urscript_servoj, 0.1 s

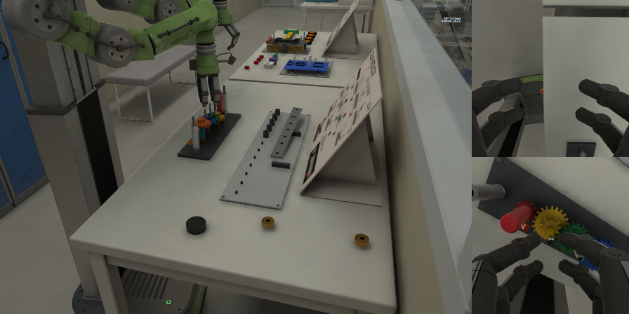R joints -53 -35 80 55 136 126 -104, 296 86 106, 0 0 -100, 37 -93 0, 19, tips 18 -17 146, 18 18 147, -18 18 147, -18 -18 147. L joints 58 -32 86 56 125 142 -124, 276 510 170, 0 0 -100, 98 -19 0, 59, tips 18 38 138, 18 -37 138, -18 -38 138, -18 38 138. Torso joints 830. Base. Camera 528 -1045 544, -12 86 -49, 99 12 -3
servoj([-0.9183, -0.6089, 1.4046, 0.9646, 2.3691, 2.1957, -1.8103]) # right
rq_move(216) # right
set_thumb([0.018, -0.017, 0.146]) # right
set_index([0.018, 0.018, 0.147]) # right
set_middle([-0.018, 0.018, 0.147]) # right
set_ring([-0.018, -0.018, 0.147]) # right
servoj([1.0112, -0.5533, 1.4926, 0.9778, 2.1746, 2.4766, -2.1693]) # left
rq_move(136) # left
set_thumb([0.018, 0.038, 0.138]) # left
set_index([0.018, -0.037, 0.138]) # left
set_middle([-0.018, -0.038, 0.138]) # left
set_ring([-0.018, 0.038, 0.138]) # left
set_torso([0.830])
set_base([0.000, 0.000, 0.0000])

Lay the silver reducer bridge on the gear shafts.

servoj([-0.9166, -0.6151, 1.4245, 0.9635, 2.3563, 2.2162, -1.8245]) # right
rq_move(217) # right
set_ring([-0.018, -0.017, 0.147]) # right
set_index([0.018, -0.038, 0.138]) # left
set_base([0.000, 0.000, -0.0002])
